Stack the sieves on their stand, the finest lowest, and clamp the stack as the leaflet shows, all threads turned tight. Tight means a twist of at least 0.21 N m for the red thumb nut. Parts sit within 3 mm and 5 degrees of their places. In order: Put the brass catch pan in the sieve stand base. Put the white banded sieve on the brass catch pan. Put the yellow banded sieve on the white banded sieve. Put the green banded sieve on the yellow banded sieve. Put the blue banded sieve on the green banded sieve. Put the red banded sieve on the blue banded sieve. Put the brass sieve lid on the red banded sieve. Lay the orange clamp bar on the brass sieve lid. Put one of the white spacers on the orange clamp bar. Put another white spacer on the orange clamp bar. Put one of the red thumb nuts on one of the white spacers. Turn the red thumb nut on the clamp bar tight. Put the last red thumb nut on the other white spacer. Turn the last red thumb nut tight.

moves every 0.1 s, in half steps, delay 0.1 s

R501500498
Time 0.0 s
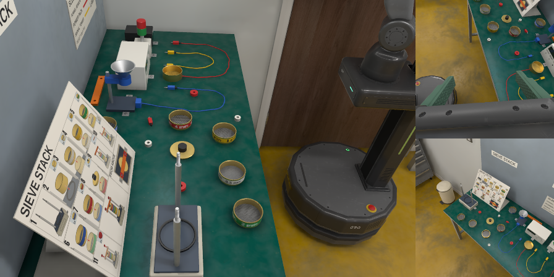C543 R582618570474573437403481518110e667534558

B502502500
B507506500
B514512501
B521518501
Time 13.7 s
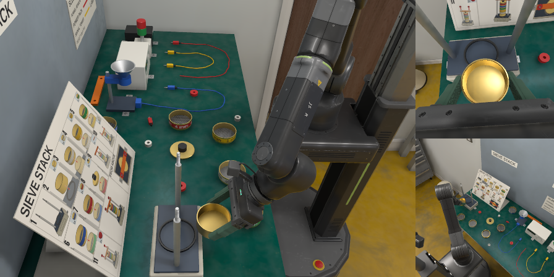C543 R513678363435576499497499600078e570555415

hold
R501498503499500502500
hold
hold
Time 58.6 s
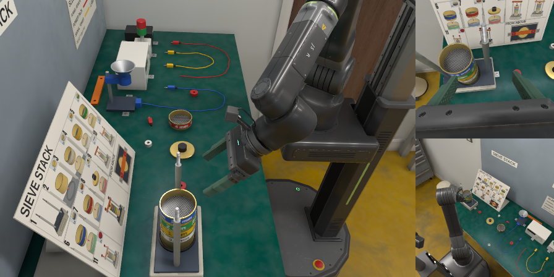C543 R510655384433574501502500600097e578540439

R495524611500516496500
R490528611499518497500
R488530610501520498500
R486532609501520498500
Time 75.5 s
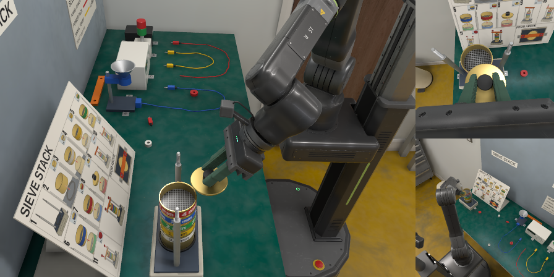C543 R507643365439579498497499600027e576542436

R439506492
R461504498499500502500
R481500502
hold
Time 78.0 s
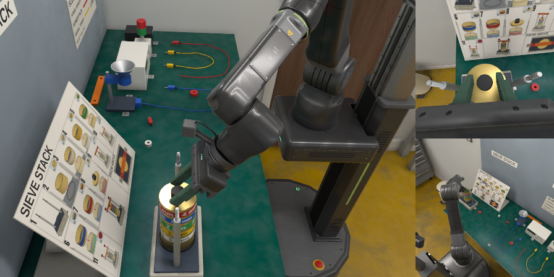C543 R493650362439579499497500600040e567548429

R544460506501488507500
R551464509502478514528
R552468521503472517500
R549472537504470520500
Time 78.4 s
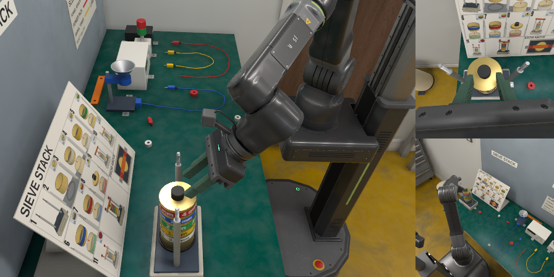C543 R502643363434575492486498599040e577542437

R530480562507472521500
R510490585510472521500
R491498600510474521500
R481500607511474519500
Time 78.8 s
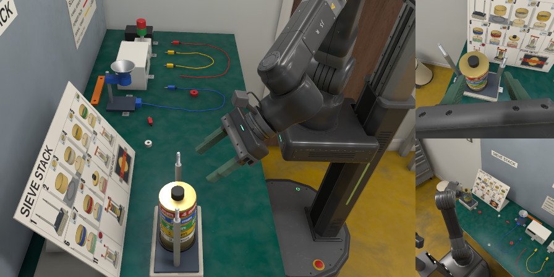C543 R508639374427566482468490594068e583537447

R477502609512476517500
R479502610511478514500
R481504611512480512500
R481504611513482509500
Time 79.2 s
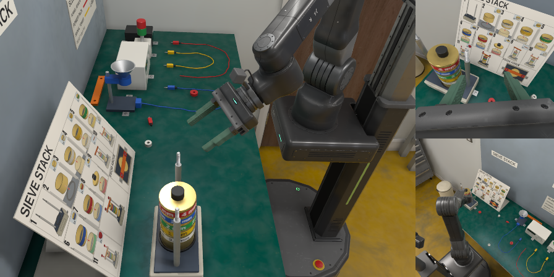C543 R503640400423558472452477584068e590533462

R479504610514484507500
R481504607513486504500
R484506586512490503500
R487506567508494502500
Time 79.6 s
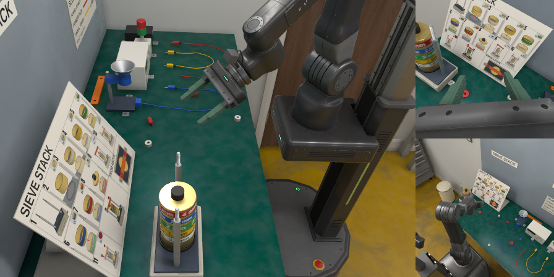C543 R500641421424557468444468576068e594532468

R488506556509494500500
R487504558509494500500
R482504578513494497500
R476508599516492495500
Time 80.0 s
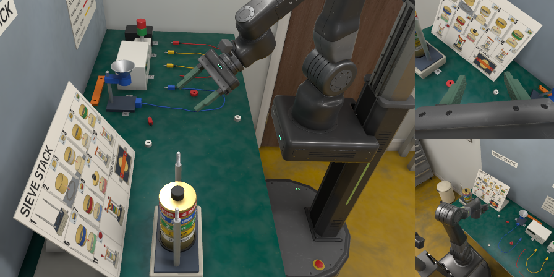C543 R497642434426559467440463570068e595532471

R469512608520490492500
R465514608519490489500
R460516605520488486500
R455516605523486485500
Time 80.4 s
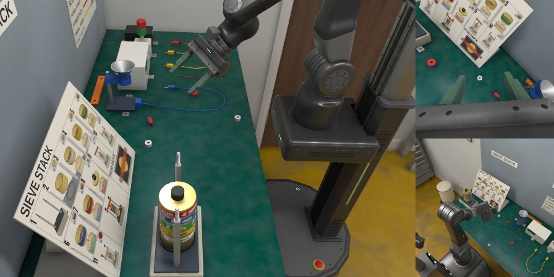C543 R492644456432567470432458560068e592532472

R452516603524486483500
R449518600522484482500
R445518593523482480500
R442518587526482479500
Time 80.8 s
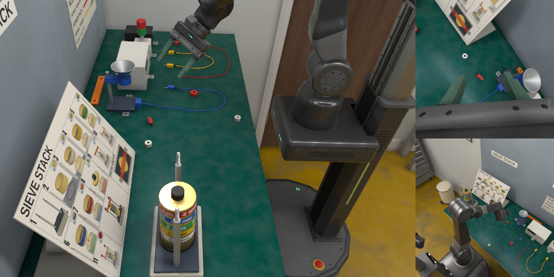C543 R482648478445579474420460545068e578535475

R439516579526480479500
R438518572526480479500
R438518568526482479500
R438516563528484480500
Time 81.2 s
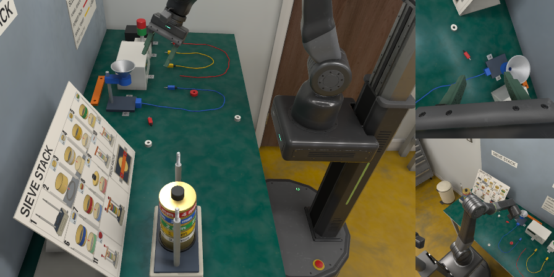C543 R469652496462591482409467526068e560541480

R438514563528484480500
R437514560529484481500
R438516559529486481500
R436518553529488481500
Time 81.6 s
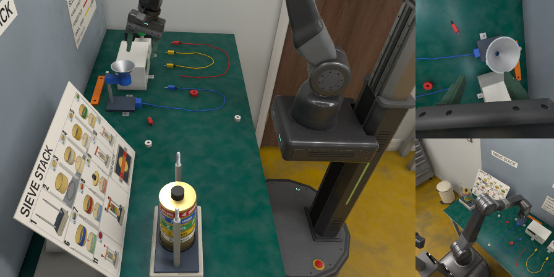C543 R454656512481598500402481506068e539553483

R435524546529490481500
R432528538526492484500
R422536526517496493500
R413544518
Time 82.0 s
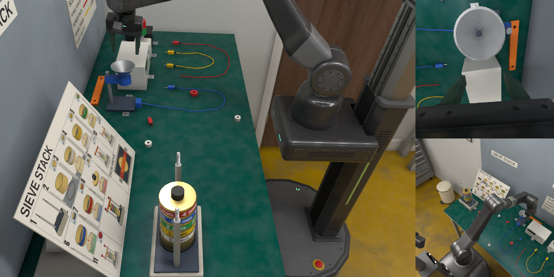C543 R439661522494598517400494497068e522569484

R417548506502500501500
R428544498
R446534491
R465522494
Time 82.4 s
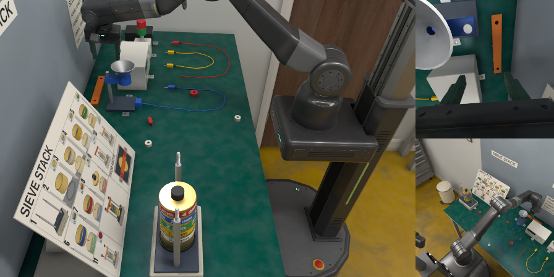C543 R422671523494598519400494497068e509587485

R484510497
hold
R501498498500498500500
R503498499
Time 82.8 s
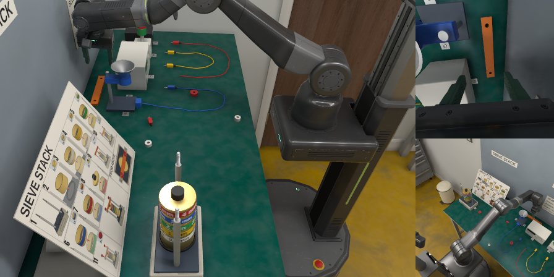C543 R419674523494598519400494497068e508590485

hold
R503498499
hold
R502498496
hold
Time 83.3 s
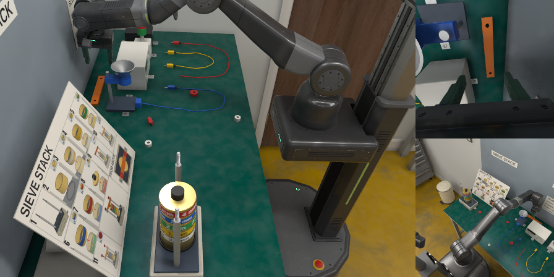C543 R419674523494598519400494496068e508590485

R502498496
hold
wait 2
R503514499
R501532498
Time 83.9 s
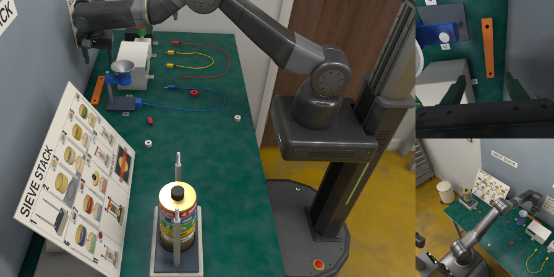C543 R419674522494598519400494496068e508590485

R500548500
R500552500501500498500
R500552500
R498552499499500497500
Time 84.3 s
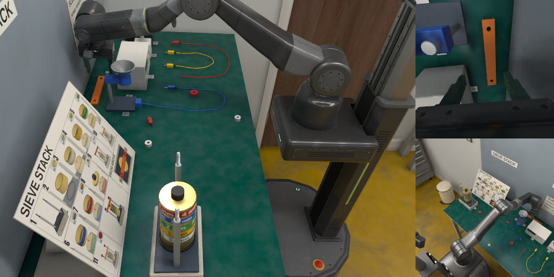C543 R419684522495598519400495496068e505594485

R499548497
R501546498501500498500
R502538496501500498500
R502530496
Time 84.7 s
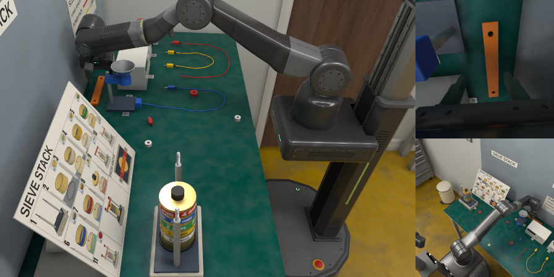C543 R418695522497598519400497496068e502602485

R503526495499500497500
R503526495500500496500
R503522495
R502518496501500498460
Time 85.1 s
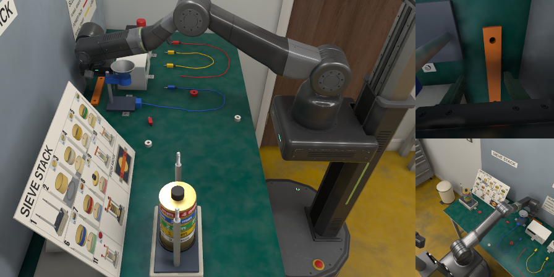C543 R418701521499598519400500496068e500607485

R501508498500500500460
R501504498500500500460
R503500499500500500460
R504500500500500500461
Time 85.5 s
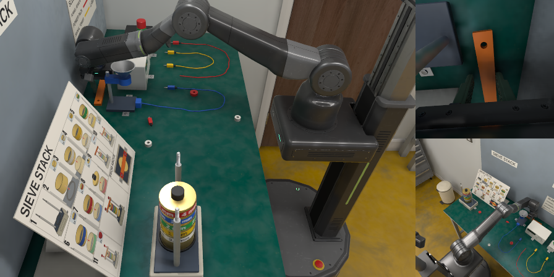C543 R418703521499598519400500496029e500609484

hold
hold
hold
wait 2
R501482503
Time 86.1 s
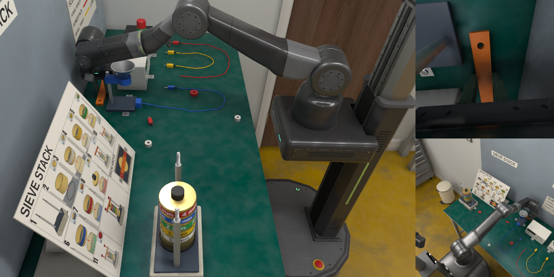C543 R418703521499598519400500496025e500609485

R502464505501500503500
R502452505
R503450504
R503444504499500502500
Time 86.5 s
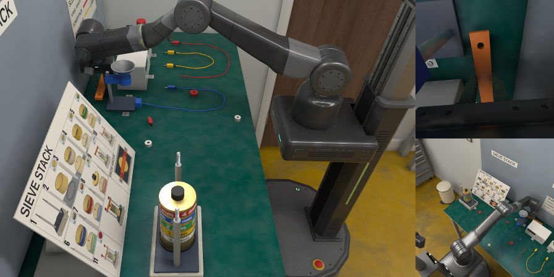C543 R418696522498598519400499496025e501605485

R503434504500500504500
R505428503
R506426501501500503500
R506426501501500503500
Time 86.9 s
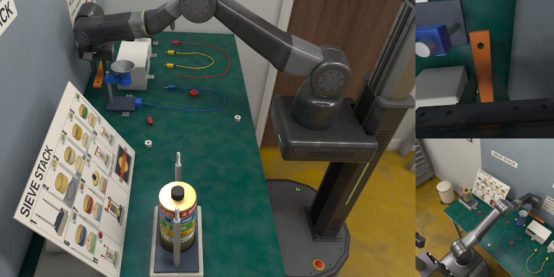C543 R419681523496598519400496496025e505594485

R508424502498500504500
R513414502
R519402498501502503500
R528400485
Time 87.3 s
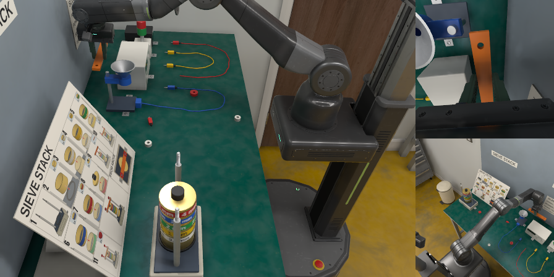C543 R420666523494598518400494496025e509587485

R540408468
R555430447500504500500
R566454430498508499500
R571472419498508499500
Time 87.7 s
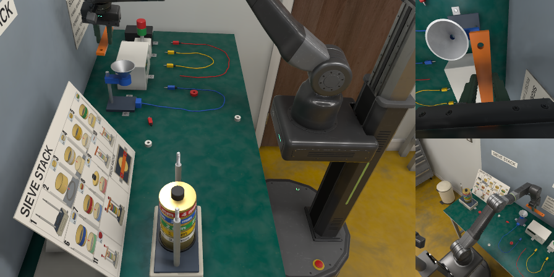C543 R430649515493598519400493499025e519572481

R570480416499508497500
R571482415499508497500
R573482415499506497500
R573482415500504500500
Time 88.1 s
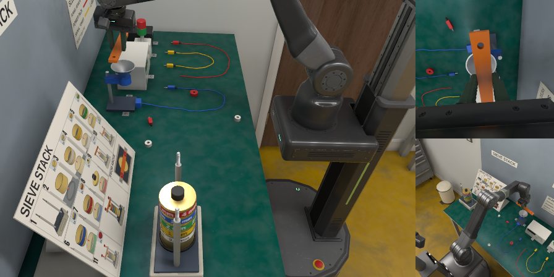C543 R444645497495598519400494505025e532558473

R572482417500504500500
R572482417499504497500
R570484416499504497500
R570484416
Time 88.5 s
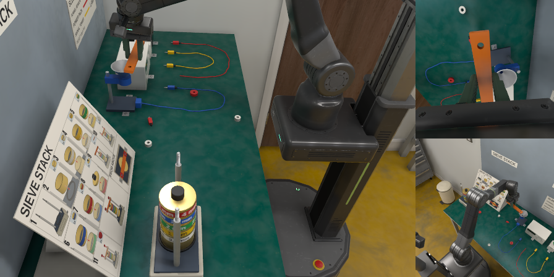C543 R459641478497598519400495508025e545549465

R570482416499502497500
R570482416
R568484415
R567484413498498499500
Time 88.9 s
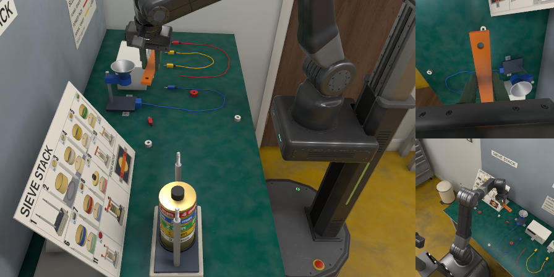C543 R474638460498598519400496509025e557543460

R566484412499496497500
R564484411499494497500
R560486409499494497500
R557486407498494499500
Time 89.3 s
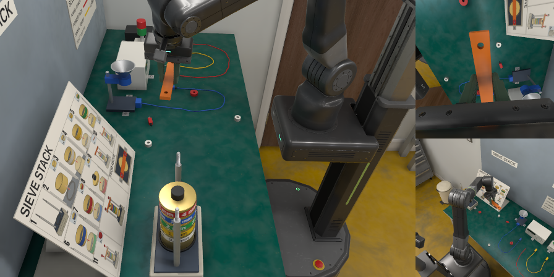C543 R489635438498598519400497505025e569539454

R554488404499494497500
R550490402499492497500
R546492402499492497500
R540492400498494499500
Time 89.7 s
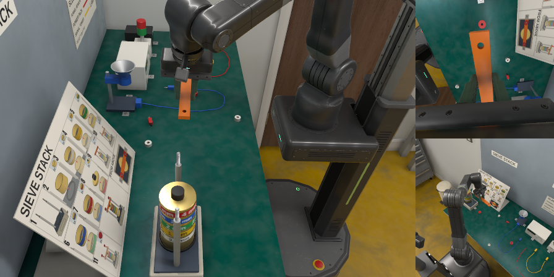C543 R498633420498598519400498501025e573539450

R535492397498494499500
R528496393
R523498393501496498500
R521500394
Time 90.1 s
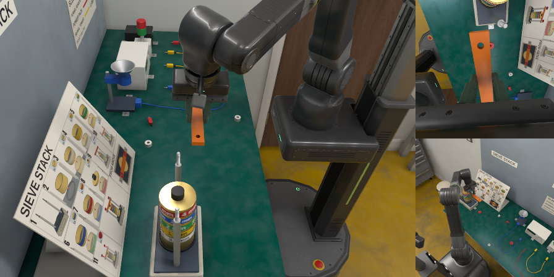C543 R505632397498598519400499497025e574541441

R518500395
R511500396499502497500
R503504399
R486508411
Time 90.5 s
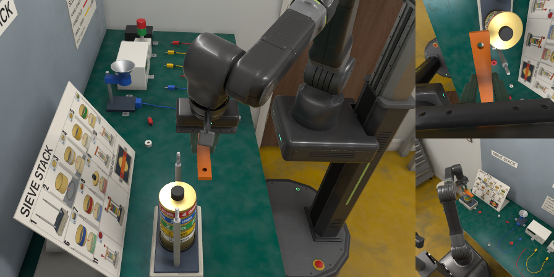C543 R507633371500598520400500497025e570550424

R474510431
R471510455
R477508473499502502500
R487502489
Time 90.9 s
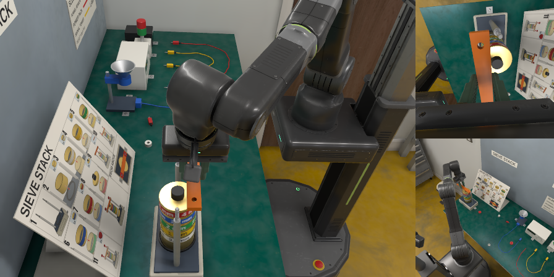C543 R502635360500598519400500497025e565557415

hold
hold
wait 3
R503498504
R502498505
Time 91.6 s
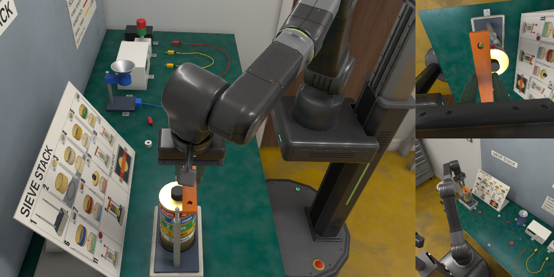C543 R501635359499598519400500498025e564559414

hold
hold
hold
R490498502
R479500503
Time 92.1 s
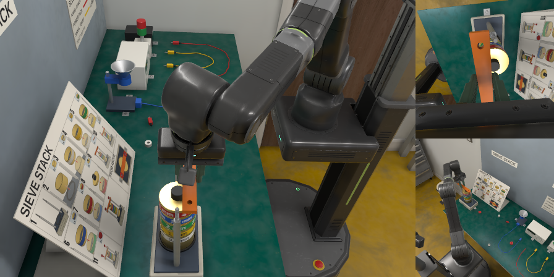C543 R501635359499598519400500498025e563559414

R474504503
R479506503
R489510504
R497514501
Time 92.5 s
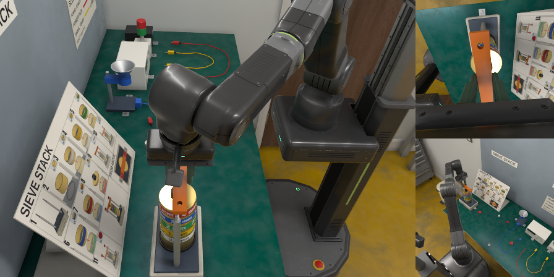C543 R495637360500598519400500498025e560561412

R502516501
R504520502
R503524504
R501526503
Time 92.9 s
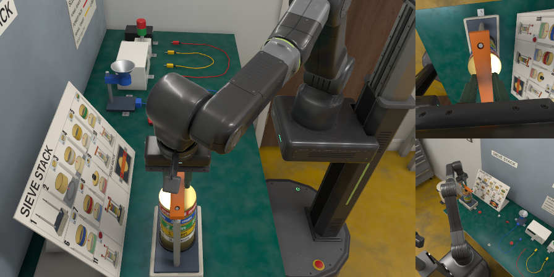C543 R495641359499598519400500498025e560562412

R501524503
R504520502
R504512502
hold
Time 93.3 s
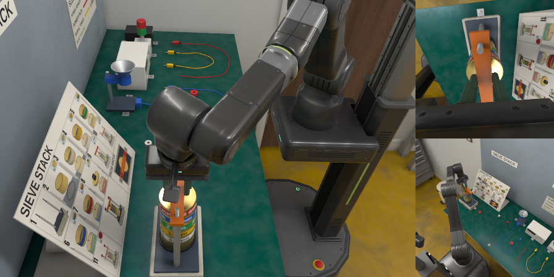C543 R495647359499598519400500498025e559563411

hold
R501500503500500500513
hold
hold
hold
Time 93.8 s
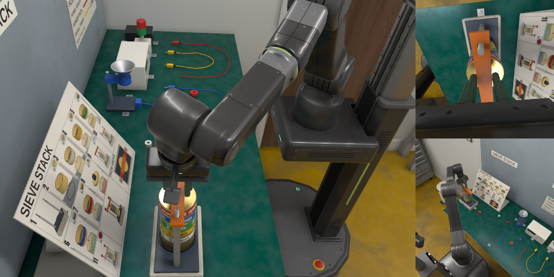C543 R495647360499598519400500498037e559563411

hold
hold
R502478501
R505458504
R516442521496500498500
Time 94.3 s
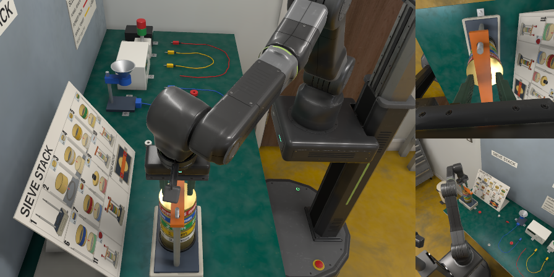C543 R495643360499598519400500498038e560562412

R528440543494500499500
R543456568489502499500
R554480585485502499500
R557496593483502498500
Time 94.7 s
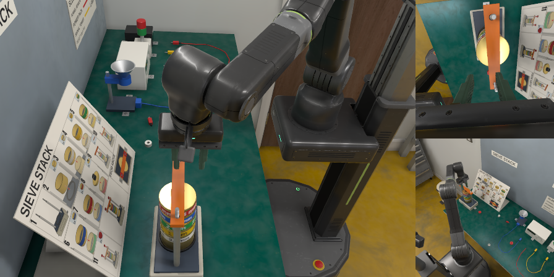C543 R502635370500599513400500498038e565553421

R555502596483504498500
R552512594483506498500
R549518595483506498500
R544526595485508499500
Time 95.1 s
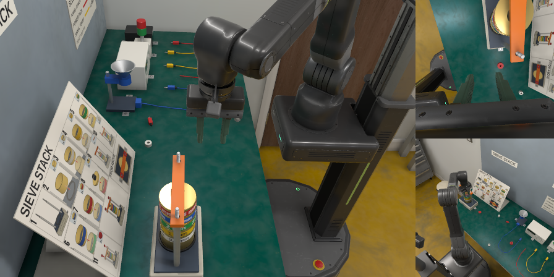C543 R513636390501600500400501501038e577540441

R541532594484510501500
R539538593484510501500
R536542594484512501500
R533544592484514501500
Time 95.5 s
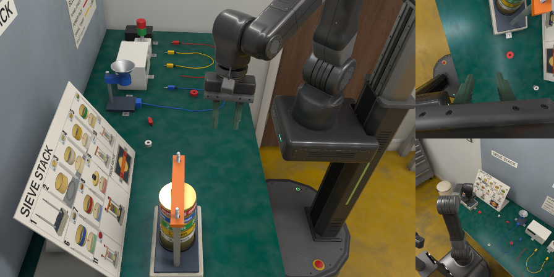C543 R522644410500599488400501508038e587534457

R533546592484514501500
R533546592484516501500
R531546591485518504500
R531546591485522504500
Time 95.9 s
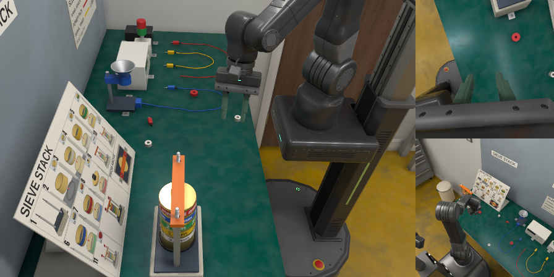C543 R530654429497597475402502520038e593532466

R531546591485524504500
R530546593486526506500
R528546592486528506500
R529544590488532507500
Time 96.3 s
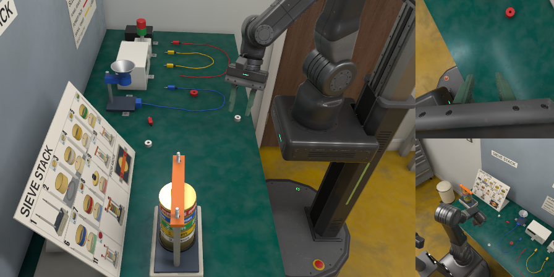C543 R537665451486592464408501540038e596532471

R527544587488534507500
R525542581490532506500
R520538577490532506500
R520536572492534507500
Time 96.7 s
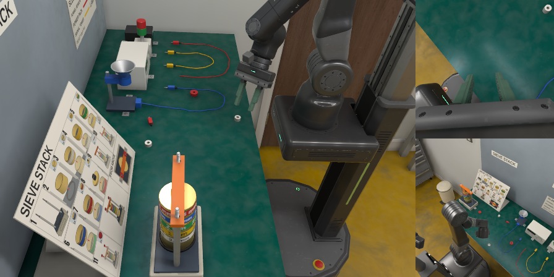C543 R542673467473588461419501559038e589533474

R520536572493534510500
R520536572493534510500
R518538571494534508500
R513546564495530506500
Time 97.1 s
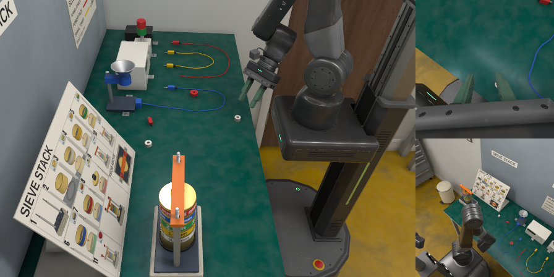C543 R547682484456583466439501580038e573539498

R507554555497522505500
R499550533500510504500
R495538511
R495522497500498500500
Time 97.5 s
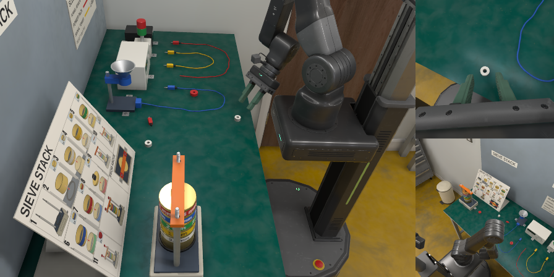C543 R547691492450581469448500585038e567549520

hold
hold
hold
hold
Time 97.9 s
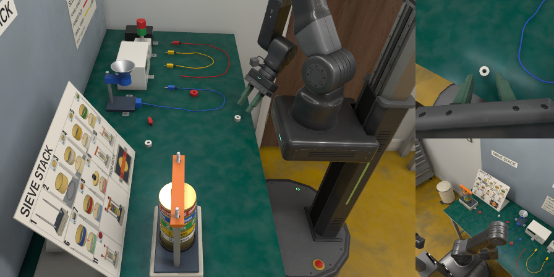C543 R547693492450581469447500585038e564553524

hold
R500500496
R498500495
hold
hold
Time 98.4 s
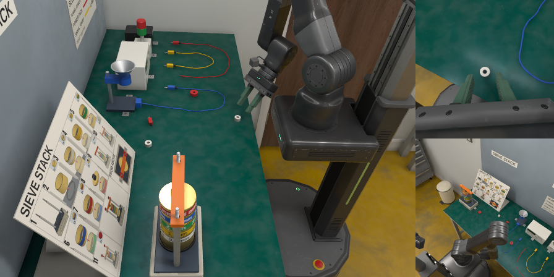C543 R547693491450581469447500585038e563553524

hold
R494510495
R487522489
R480532486
R478534485
